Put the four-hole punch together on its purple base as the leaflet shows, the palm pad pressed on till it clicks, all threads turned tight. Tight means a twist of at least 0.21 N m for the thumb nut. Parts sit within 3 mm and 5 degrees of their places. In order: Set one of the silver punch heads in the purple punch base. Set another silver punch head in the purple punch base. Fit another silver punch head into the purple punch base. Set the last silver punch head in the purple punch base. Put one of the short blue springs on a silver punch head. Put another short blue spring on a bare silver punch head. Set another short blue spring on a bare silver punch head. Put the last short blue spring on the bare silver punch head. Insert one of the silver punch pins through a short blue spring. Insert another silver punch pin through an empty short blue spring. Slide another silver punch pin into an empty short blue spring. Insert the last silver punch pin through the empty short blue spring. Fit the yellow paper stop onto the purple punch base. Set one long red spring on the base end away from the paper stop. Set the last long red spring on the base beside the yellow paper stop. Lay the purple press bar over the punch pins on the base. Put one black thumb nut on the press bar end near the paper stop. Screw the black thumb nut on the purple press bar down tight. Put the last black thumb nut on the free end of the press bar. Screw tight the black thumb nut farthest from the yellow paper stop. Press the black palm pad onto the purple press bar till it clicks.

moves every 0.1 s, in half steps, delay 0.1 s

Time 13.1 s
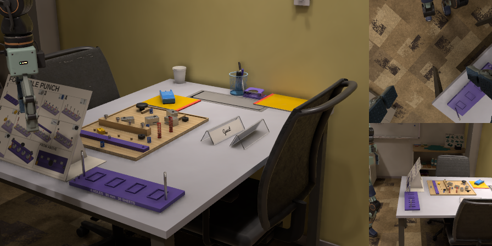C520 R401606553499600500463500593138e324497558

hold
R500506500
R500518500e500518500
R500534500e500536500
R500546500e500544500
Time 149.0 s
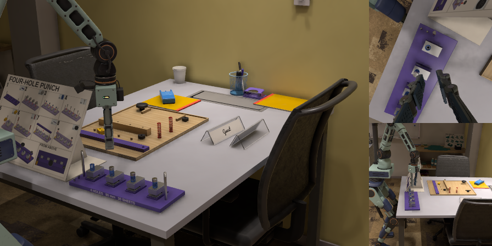C520 R435652641499600498487502599028e382518619

R478494627
R480498628
R480500628503502499500
R479500630
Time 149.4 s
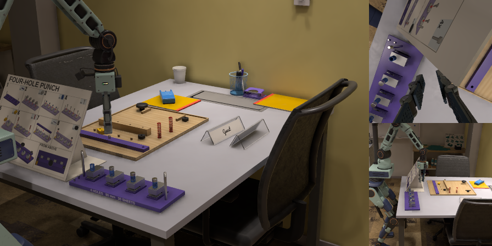C520 R430651669498600497487502599028e382519630

R478498627
R479498625e517526554
R480498628e516532556
R480500628e511536563
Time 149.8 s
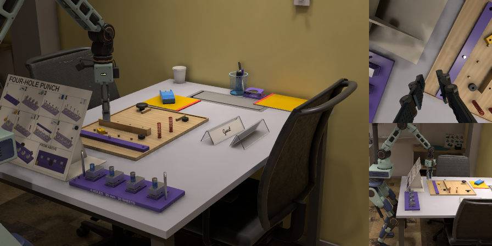C520 R426650696499600498488502599028e385524643

R478500627e506538567
R481498627e505542568
R480500628e503550572
R481500627504502498500e499554571
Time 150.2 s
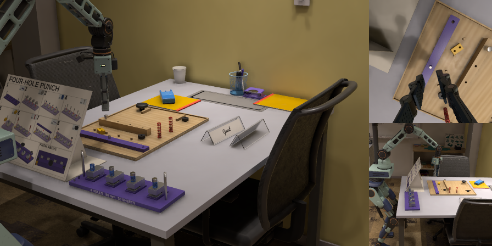C520 R422650724499600497488502599028e387533658

R480502628e496564574
R480510624
R482528622
R485550603
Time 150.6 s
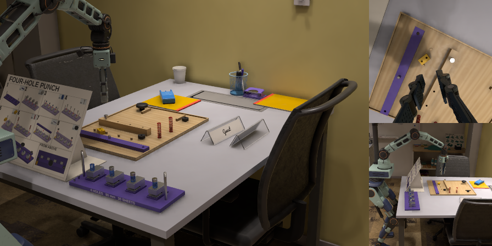C520 R417652752499600498489502599028e386548675

R490574570
R495574537
R500556514
R503530502
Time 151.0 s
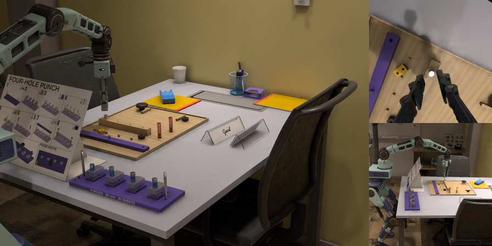C520 R414666765499600498489502599028e385568688

hold
hold
hold
hold
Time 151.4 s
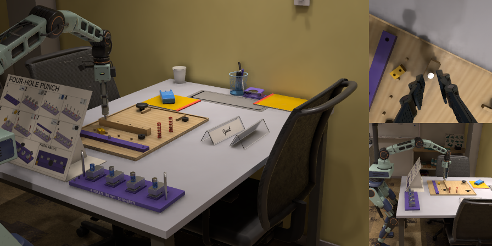C520 R415668765500600499489501599028e385570688

R502514501
R502526501
R500528500
R500518500
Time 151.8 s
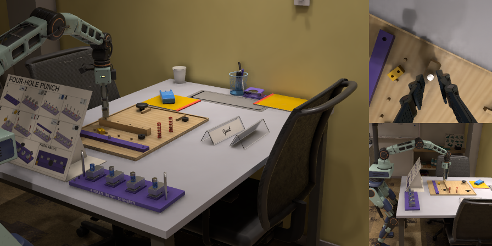C520 R415672765500600499489501599028e385571689

hold
R500502500
hold
R500500500
R500500500500502500480
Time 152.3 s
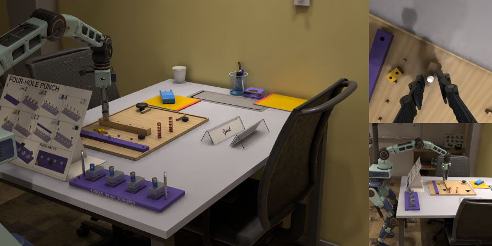C520 R415674765500600499489501599028e385573689

hold
hold
hold
hold
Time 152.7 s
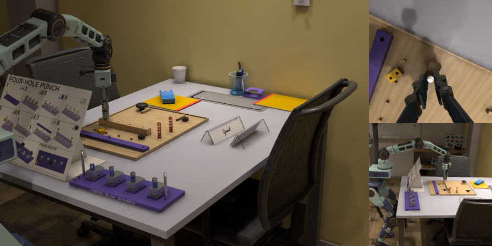C520 R415674765500600499489501599014e385572689

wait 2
Re488498507
Re480498513
Re474498514
R500502500e471498515
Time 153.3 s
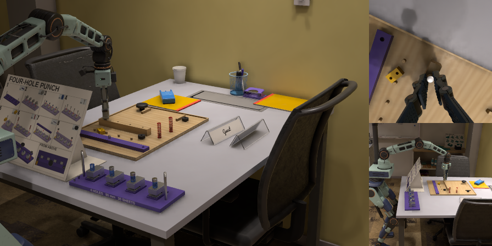C520 R415674765500600499489501599014e383572690

Re470500516
Re470502516
R500500500498498499500e471504512
R500484500e477496506
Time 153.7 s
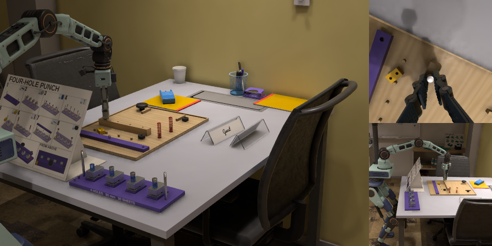C520 R415674765499600500490500599014e377572693

R500460500
R500426493
R502400482500502500500
R503392456
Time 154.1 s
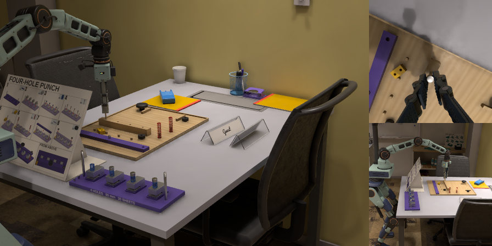C520 R415665765500600499489501599014e373567693

R503400430
R504414407497504501500
R505428391
R506440386497504501500
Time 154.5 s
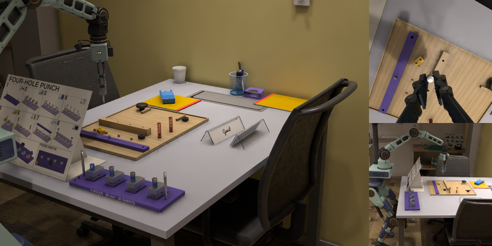C520 R416643751500600500491500600014e369545682

R505444383497504501500
R505444381497504501500
R505444383499504502500
R505444381497504501500
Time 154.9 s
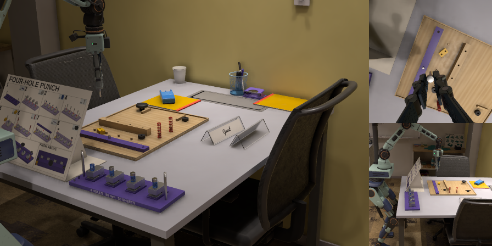C520 R417631726501600500494500600014e365526663

R507446380497504501500
R507444380496504502500
R506444382496504502500
R505446383497504501500
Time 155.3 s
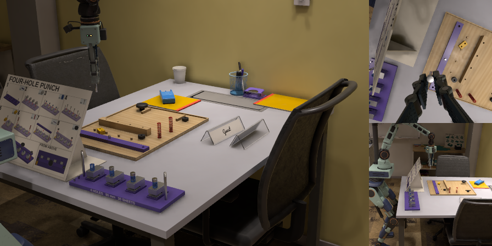C520 R418618700500600501497499600014e359515644

R506444382497504501500
R506444382497504501500
R507444380497504501500
R506446379497504501500
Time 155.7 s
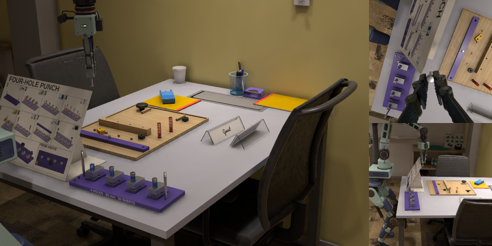C520 R419606674500600501500499600014e352510624

R506450379497506501500
R506476382
R508512386497504501500
R505560420
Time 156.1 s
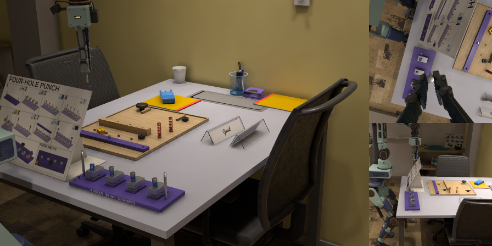C520 R420597649500600501503499600014e343509609

R504602464497502501500
R503628492
R502630501
R501628498
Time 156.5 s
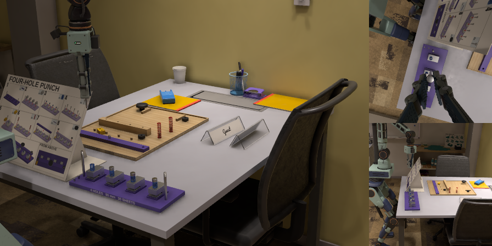C520 R420617638498600500505500600014e347509613

R500628500
R500622500
R500610500
R502584501
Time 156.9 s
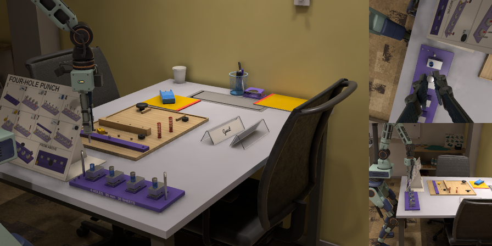C520 R420644638499600499505501600014e361512628

R500556500
R500526500
R500508500
hold
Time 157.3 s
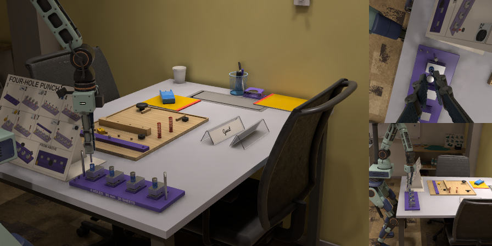C520 R420658638499600499505501600014e370516636

hold
Re499504509
R501504503499500502500
R501508506498500503500
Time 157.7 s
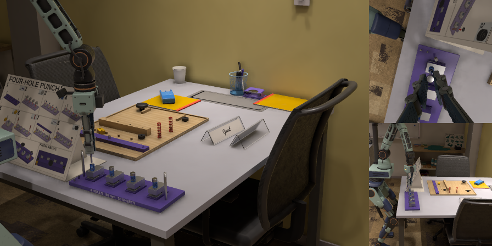C520 R420658638499600500505500600014e370516636

R501510503
R500510500
R501510498
R500510500
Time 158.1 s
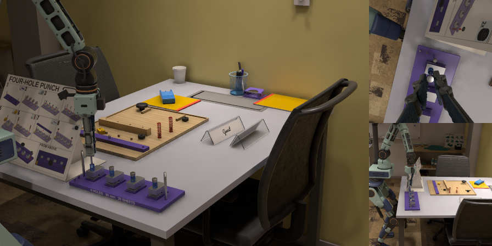C520 R420660638498600499505501600014e372517639

R499510502
R500512500
R500512500
R500510500
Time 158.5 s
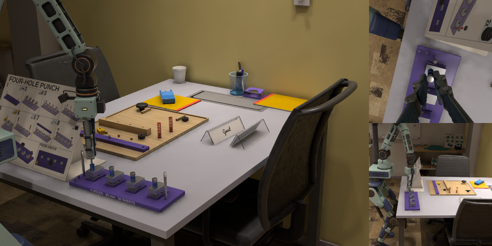C520 R420662638498600499505501600014e374518640

R500510500
R500510500
R500510500
R500510500
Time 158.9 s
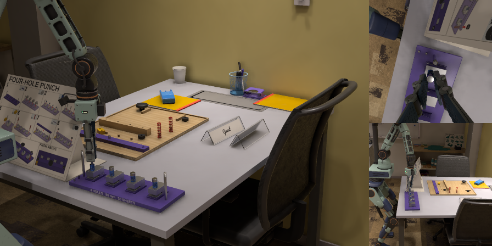C520 R420665638498600499505501600014e376519640

R500510500
R500510500
R500510500
R500510500
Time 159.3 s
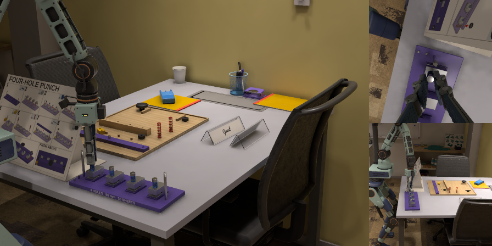C520 R420667638498600499505501600014e378521641

hold
hold
hold
R500500500500500500519
hold
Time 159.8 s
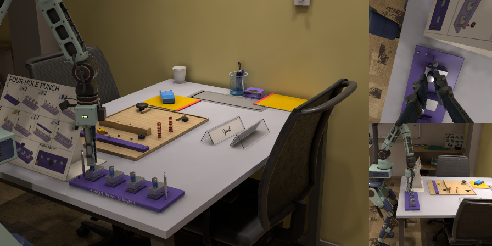C520 R420668638498600499505501600014e379521641

hold
hold
hold
hold
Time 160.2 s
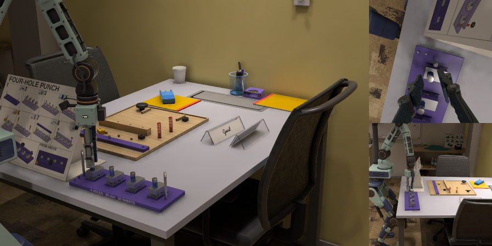C520 R420668638498600499505501600034e379521641

R500492500
R500470500
R500442500
R500410500
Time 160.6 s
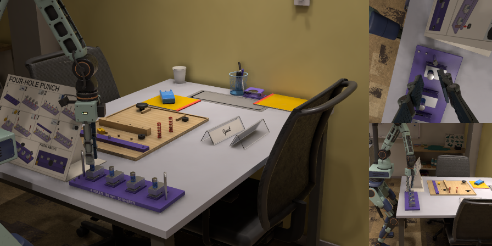C520 R420663638498600499505501600034e377520641

R500386500
R500374500
R500370500
R502368501
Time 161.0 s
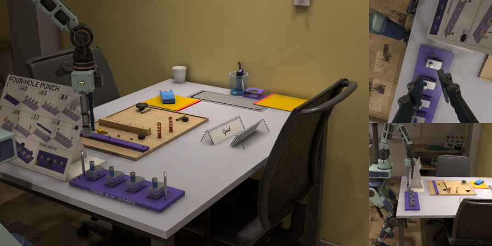C520 R420638638499600499505501600034e359511628

R502368501
R501368506499502502500
R498380525499506502500
R494420568502518501500
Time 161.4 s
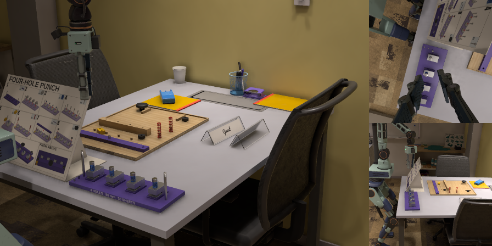C520 R420610639499600499506501600034e346509611

R491464607503528502500
R490506628504534505500
R490534628504534505500
R490544628507534504500
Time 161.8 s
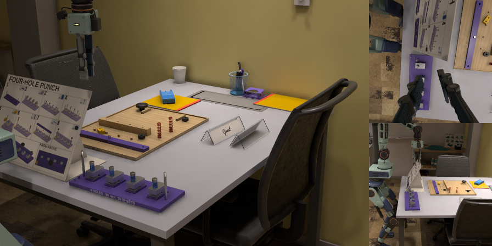C520 R419605661497600501527500596034e348509616

R489546629507536504500
R487548628507536504500
R488548627508534503500
R488546627508534503500
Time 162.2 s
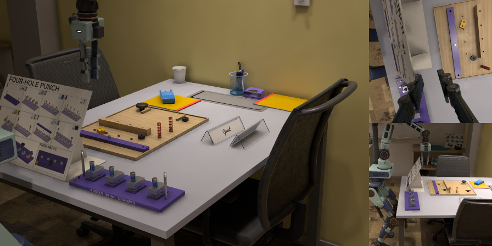C520 R416614688495600505551499586034e355511633

R489546629507534504500
R490548628507534504500
R489548625506534506500
R489550625506534506500
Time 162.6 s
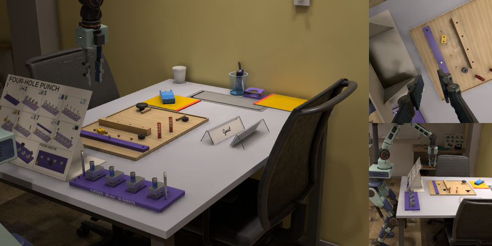C520 R414624715493599509571498570034e360518651

R490558620507532504500
R489576610507530504500
R491594590505526503500
R496612557503516502500
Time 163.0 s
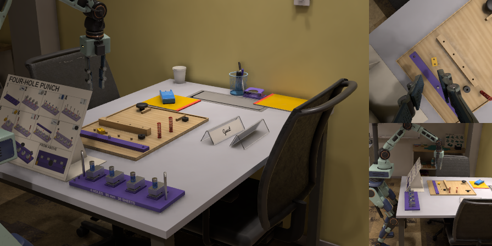C520 R412638740492599513585501552034e364531669

R498622528503508502500
R501622510
R501604503
R500572500
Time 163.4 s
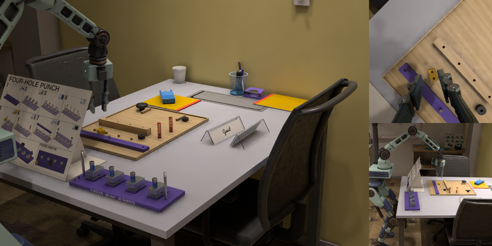C520 R411663746491599514588502547034e369544681

R501542498
R501520498
hold
hold
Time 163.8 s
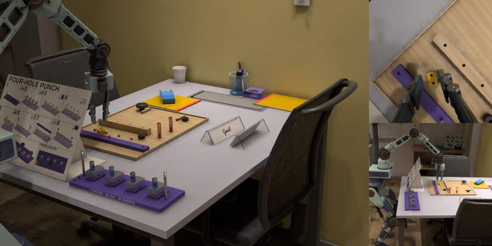C520 R411671746491599515588501547034e371549684

R500514500
R500528500
R498536499
R500536500501500498500
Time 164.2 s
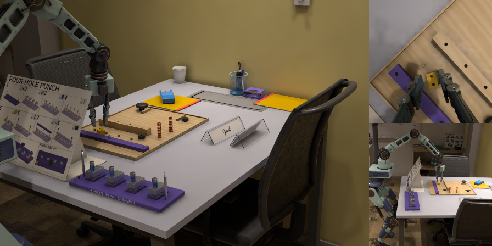C520 R411675746491599514588501547034e372550684

R500528500
R500518500
R500508500
hold
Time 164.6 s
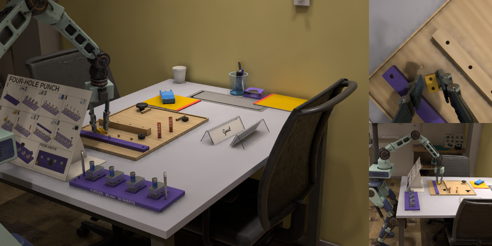C520 R411680746492599515588500547034e373553686

hold
hold
R500500500500500500478
hold
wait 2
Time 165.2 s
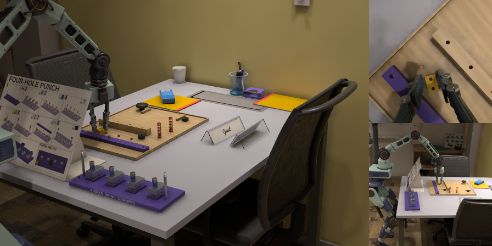C520 R411681746492599515588500547028e373554686

hold
hold
R500486500
R500464500
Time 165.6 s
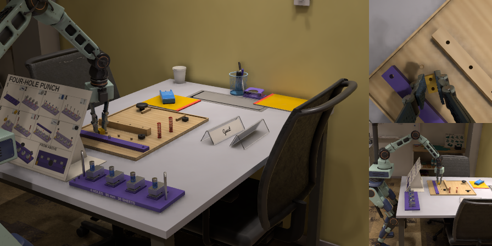C520 R411681746492599515588500547021e373554686

R500434500
R500404500
R500382500
R500374500
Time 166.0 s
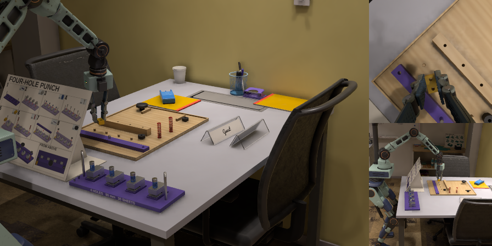C520 R411667746492598515588500547021e370546682

R500374500
R499374497497498501500
R500380478498488499500
R498394448497472498500
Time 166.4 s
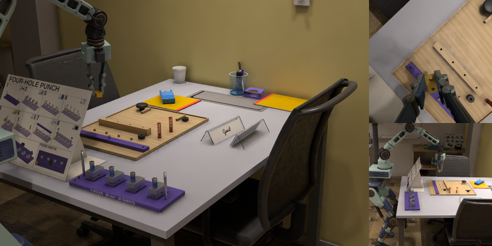C520 R411639745492599515588500548021e365535674

R496414418496456495500
R496442394496442495500
R496462380493434496500
R496472375493432496500
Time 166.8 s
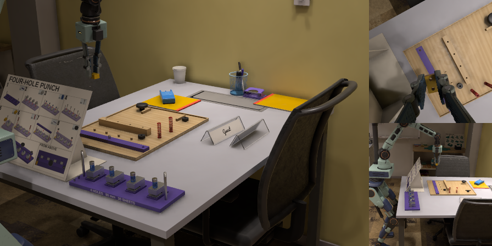C520 R410621729492599511569497572021e361523659

R495476374493432496500
R495476374494432498500
R494476371493430500500
R495476370493430500500
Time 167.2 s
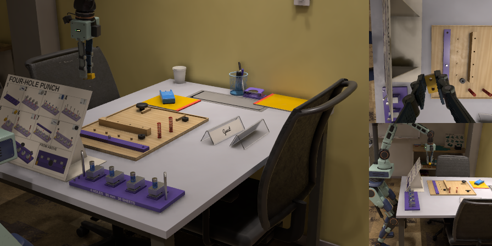C520 R409615702491600505526498597021e358514641

R496476372493430500500
R496474372493430503500
R496474372492432504500
R494476371494430506500
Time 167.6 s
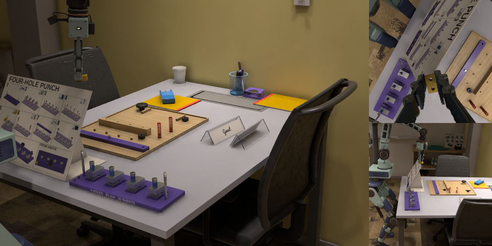C520 R408609674491600497474501597021e351509624

R495482374493430507500
R495490370493430507500e472500441
R496524390493442507500e483502457
R496570418496456507500
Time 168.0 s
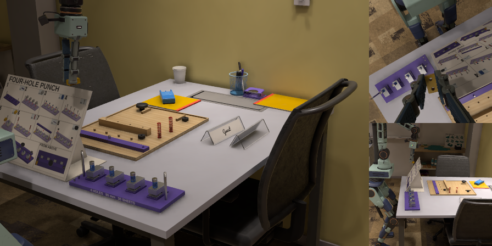C520 R407605647490599489430501571021e343509609

R499606454495474504500
R500624481497488501500
R501626498
R500628500
